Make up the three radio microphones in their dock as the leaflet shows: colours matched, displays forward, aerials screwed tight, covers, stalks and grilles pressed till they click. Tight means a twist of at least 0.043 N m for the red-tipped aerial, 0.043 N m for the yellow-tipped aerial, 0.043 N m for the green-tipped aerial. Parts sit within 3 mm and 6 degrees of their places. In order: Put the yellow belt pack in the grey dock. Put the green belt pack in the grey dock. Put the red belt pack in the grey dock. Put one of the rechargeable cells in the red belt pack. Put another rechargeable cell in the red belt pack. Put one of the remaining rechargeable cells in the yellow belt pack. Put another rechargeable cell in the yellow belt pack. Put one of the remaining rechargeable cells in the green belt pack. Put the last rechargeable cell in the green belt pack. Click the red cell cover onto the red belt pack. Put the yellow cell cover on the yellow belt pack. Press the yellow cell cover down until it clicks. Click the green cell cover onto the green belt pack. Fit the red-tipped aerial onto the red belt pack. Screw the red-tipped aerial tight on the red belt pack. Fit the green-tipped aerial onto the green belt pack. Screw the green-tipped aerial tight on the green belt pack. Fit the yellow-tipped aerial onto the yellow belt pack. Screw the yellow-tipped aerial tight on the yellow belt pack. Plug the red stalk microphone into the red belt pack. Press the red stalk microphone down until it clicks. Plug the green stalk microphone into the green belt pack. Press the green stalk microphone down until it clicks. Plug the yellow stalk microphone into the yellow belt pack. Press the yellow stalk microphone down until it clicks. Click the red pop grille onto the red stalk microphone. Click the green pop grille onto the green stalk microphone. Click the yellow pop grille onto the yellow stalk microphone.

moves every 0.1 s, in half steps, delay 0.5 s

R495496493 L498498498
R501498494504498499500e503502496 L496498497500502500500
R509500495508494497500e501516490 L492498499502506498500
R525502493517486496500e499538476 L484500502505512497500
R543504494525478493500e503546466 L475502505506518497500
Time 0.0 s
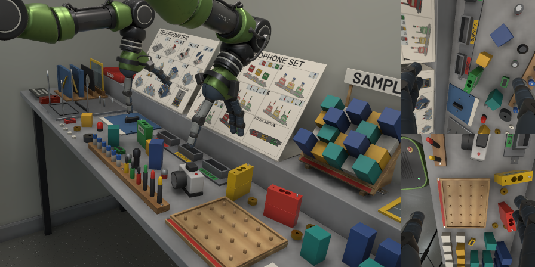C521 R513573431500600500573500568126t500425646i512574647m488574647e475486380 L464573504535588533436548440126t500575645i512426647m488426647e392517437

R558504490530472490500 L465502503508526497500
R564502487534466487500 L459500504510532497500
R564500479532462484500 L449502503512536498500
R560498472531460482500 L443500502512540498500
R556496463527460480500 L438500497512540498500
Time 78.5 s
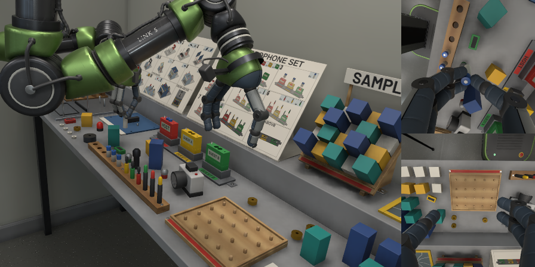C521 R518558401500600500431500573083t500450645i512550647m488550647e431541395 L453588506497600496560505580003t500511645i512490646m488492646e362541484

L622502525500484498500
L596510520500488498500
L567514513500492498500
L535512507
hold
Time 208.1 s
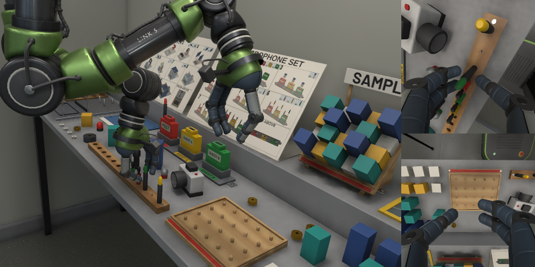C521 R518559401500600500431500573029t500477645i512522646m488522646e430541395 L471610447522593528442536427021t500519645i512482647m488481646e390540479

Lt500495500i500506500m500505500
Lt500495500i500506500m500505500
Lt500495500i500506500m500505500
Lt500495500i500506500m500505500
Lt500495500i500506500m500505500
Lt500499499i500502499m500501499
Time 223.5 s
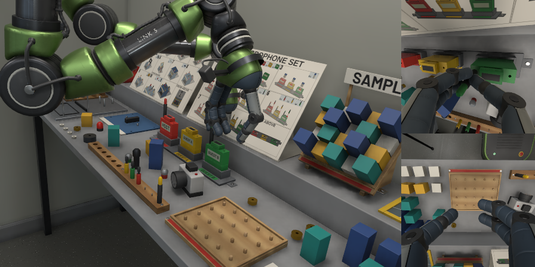C521 R518559401500600500431500573029t500477645i512522646m488522646e430541395 L516592493486595530540533414000t500510645i512498644m488488648e431523488

L488498498500648502500
L486498500500648502500
L488498502500648502500
L487498504500648500500
L489498505502648500500
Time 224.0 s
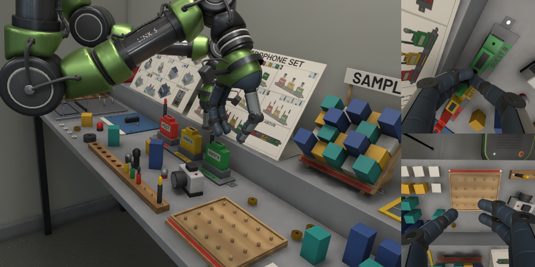C521 R518559401500600500431500573029t500477645i512522646m488522646e430541395 L516592491522594524437533429000t500509645i512499643m488488648e428525487

L491498507502648500500
L493498509502648500500
L493500509502648500500
L495500509502648500500
L497500510502648500500
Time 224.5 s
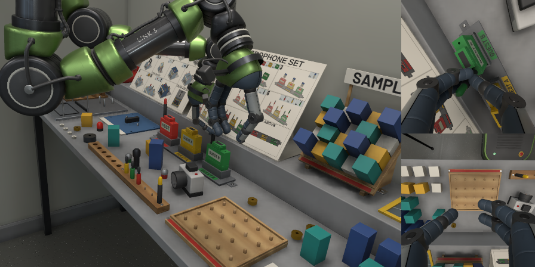C521 R518559401500600500431500573029t500477645i512522646m488522646e430541395 L514592491532594493408533520000t500509645i512499643m488488648e427526488

L501500508502646500500
L503498506502636498500
L503498506502622498500
L501500504502598498500
L499500504502574498500
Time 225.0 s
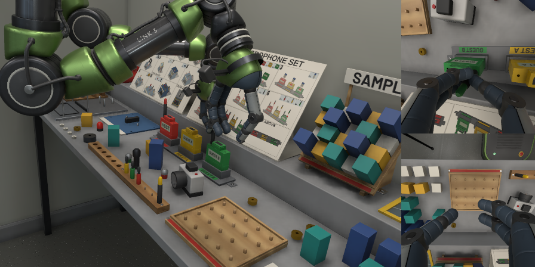C521 R518559401500600500431500573029t500477645i512522646m488522646e430541395 L513592492510594468472533590000t500509645i512499643m488488648e427526489

L500498502500544498500
L498498502500522498500t500492497m500514494
hold
Lt500493498i500499501m500513495
Lt500496499i500497502m500510496
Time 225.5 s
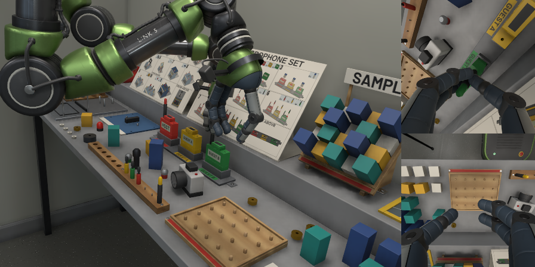C521 R518559401500600500431500573029t500477645i512522646m488522646e430541395 L514592494485595471543532584000t500509645i512499643m488488648e429525489

Lt500497499m500509496
L496498499500498500500t500498499i500499500m500505498
L496498499500494500500t500499500i500502499m500501500
L496498499500486500500t500501500i500500499m500498500
L496498499500474500500t500502500i500498500m500497500
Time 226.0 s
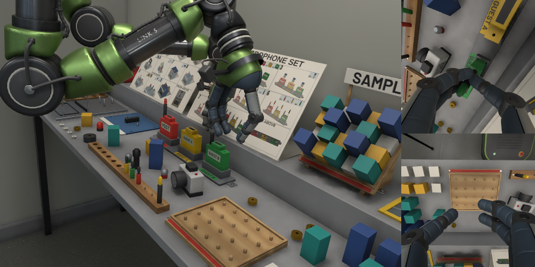C521 R518559401500600500431500573029t500477645i512522646m488522646e430541395 L514592494482595474555532578000t500510646i512498644m488488647e429525489

L494500499500454500500t500504500i500496500m500496500
L492500497500432500500t500508500i500490501m500494500
L490500497500406500500t500508499i500489501m500496499
L491498495500384500500t500504500i500490502m500499499
L491498495500368500500t500501500
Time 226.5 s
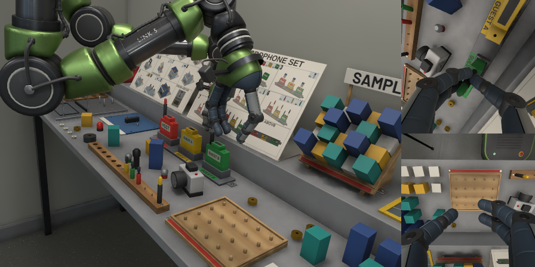C521 R518559401500600500431500573029t500477645i512522646m488522646e430541395 L514592494484595473549532581004t500512646i512497644m488486648e428525489

L493498493500358500500i500496501
L495498491500356500500
L495498491500354502500
L497498492500354502500
L499498494500354502500
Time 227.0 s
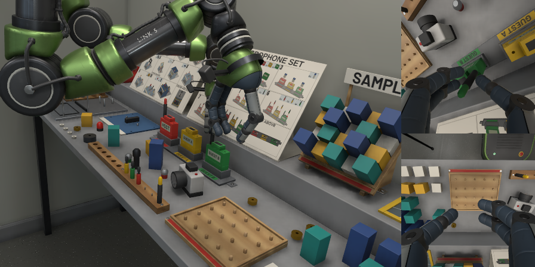C521 R518559401500600500431500573029t500477645i512522646m488522646e430541395 L513592492504595468488532594020t500520646i512484646m488482647e427526489

L503498494500356502500
L503498494500356502500
L505498497500356500500
L504498499500354500500
L506498499500354500500
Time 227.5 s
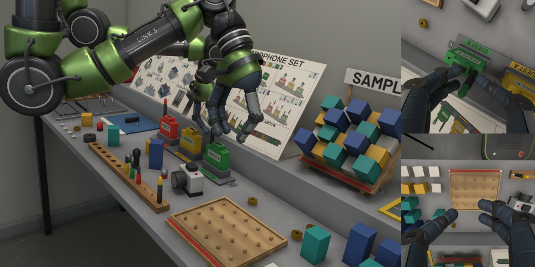C521 R518559401500600500431500573029t500477645i512522646m488522646e430541395 L514592491528595484417533546020t500519646i512482646m488482647e426526488

L504498501498354500500
L504498503498354500500
L503498505498354500500
L503498506498354500500
L501498506498354500500
